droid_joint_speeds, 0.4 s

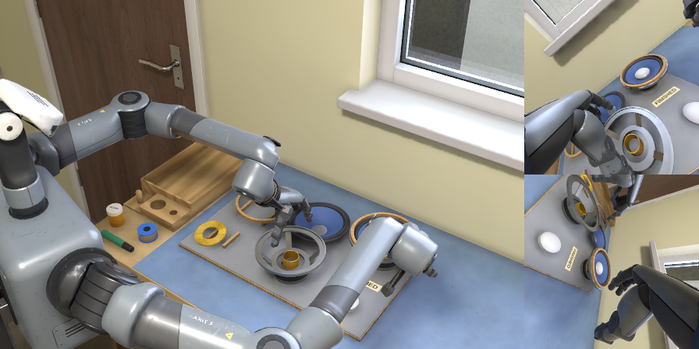R joints 46 70 -37 85 101 -45 -77, 718 -349 189, 62 -11 -78, 23 97 5, 67, tips 17 5 124, 27 88 125, 6 89 125, -13 40 66. L joints 88 29 -76 81 -125 83 -93, 589 -67 154, 0 -2 -100, -97 -26 0, 70, tips 16 13 122, 29 -105 124, 6 -44 80, -13 -40 67. Torso joints 635. Base. Camera -146 -1007 1193, 46 66 -59, 80 -60 -4

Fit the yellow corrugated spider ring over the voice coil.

[0.00, 0.00, 0.00, 0.00, 0.00, 0.00, 0.00, 0.30, 0.000, 0.000, 0.000, 0.000, 0.000, 0.000, 0.000, 0.000, 0.000, 0.000, 0.000, 0.000, -0.02, 0.06, -0.01, 0.08, 0.00, -0.01, 0.02, 0.42, 0.000, -0.033, 0.004, -0.004, 0.031, 0.004, 0.000, 0.000, -0.005, 0.000, 0.000, 0.000, 0.000, 0.000, 0.000, 0.000]
